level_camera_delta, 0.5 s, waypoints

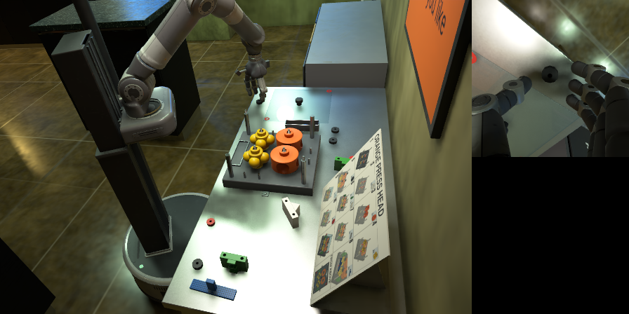R -1 809 1446, 0 100 0, -34 0 94, 58, tips 0 -42 176, 30 39 178, 0 39 178, -30 39 178. Base. Camera 863, -9 63 77, 99 14 0

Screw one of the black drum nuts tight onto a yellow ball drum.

R497525499500492500469t500515500i500486500m500486500r500487500 B500500500
